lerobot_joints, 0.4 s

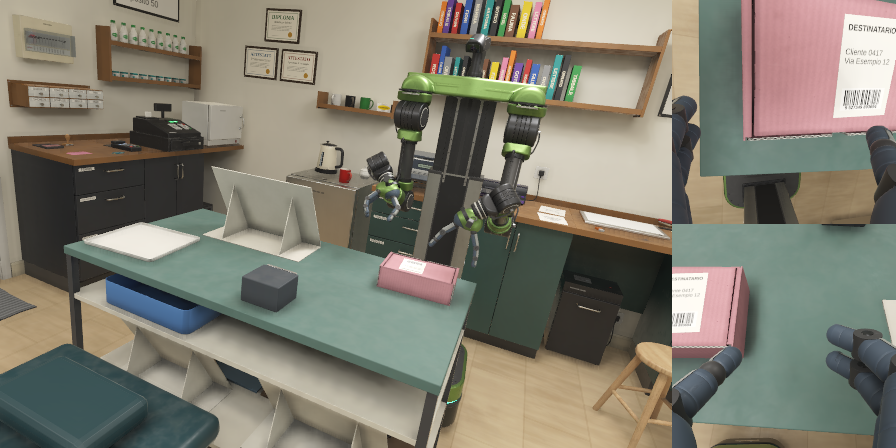R joints 12 -11 141 47 -94 75, 486 -208 1044, 72 -2 -70, 5 -100 7, 66, tips 0 -42 145, 12 41 146, -12 41 146. L joints -3 16 107 54 -101 109, 565 76 994, 17 -22 -96, -6 -97 22, 126, tips 0 75 145, 12 -74 147, -12 -74 147. Torso joints 652. Base. Camera 1935 104 1439, -91 -29 -29, -34 93 12
{"right_j1.pos": 12.3, "right_j2.pos": -11.4, "right_j3.pos": 140.7, "right_j4.pos": 46.6, "right_j5.pos": -94.3, "right_j6.pos": 75.0, "right_grip.pos": 52, "right_thumb_x.pos": 0.0, "right_thumb_y.pos": -42.0, "right_thumb_z.pos": 145.1, "right_index_x.pos": 11.5, "right_index_y.pos": 40.7, "right_index_z.pos": 146.3, "right_middle_x.pos": -11.5, "right_middle_y.pos": 40.6, "right_middle_z.pos": 146.4, "left_j1.pos": -3.3, "left_j2.pos": 15.8, "left_j3.pos": 106.5, "left_j4.pos": 53.7, "left_j5.pos": -101.3, "left_j6.pos": 108.8, "left_grip.pos": 100, "left_thumb_x.pos": 0.0, "left_thumb_y.pos": 75.1, "left_thumb_z.pos": 145.5, "left_index_x.pos": 11.5, "left_index_y.pos": -73.9, "left_index_z.pos": 146.8, "left_middle_x.pos": -11.5, "left_middle_y.pos": -73.9, "left_middle_z.pos": 146.8, "t1.pos": 651.5, "forward.pos": 0.0, "left.pos": 0.0, "turn_left.pos": 0.0}

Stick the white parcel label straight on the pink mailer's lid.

{"right_j1.pos": 12.3, "right_j2.pos": -11.3, "right_j3.pos": 140.5, "right_j4.pos": 46.5, "right_j5.pos": -94.3, "right_j6.pos": 75.0, "right_grip.pos": 53, "right_thumb_x.pos": 0.0, "right_thumb_y.pos": -42.5, "right_thumb_z.pos": 145.0, "right_index_x.pos": 11.5, "right_index_y.pos": 41.1, "right_index_z.pos": 146.3, "right_middle_x.pos": -11.5, "right_middle_y.pos": 40.9, "right_middle_z.pos": 146.4, "left_j1.pos": 0.1, "left_j2.pos": 12.9, "left_j3.pos": 119.2, "left_j4.pos": 53.2, "left_j5.pos": -105.8, "left_j6.pos": 108.4, "left_grip.pos": 100, "left_thumb_x.pos": 0.0, "left_thumb_y.pos": 74.4, "left_thumb_z.pos": 145.8, "left_index_x.pos": 11.5, "left_index_y.pos": -73.9, "left_index_z.pos": 146.8, "left_middle_x.pos": -11.5, "left_middle_y.pos": -73.9, "left_middle_z.pos": 146.9, "t1.pos": 651.5, "forward.pos": 0.0, "left.pos": -0.1, "turn_left.pos": 0.0}
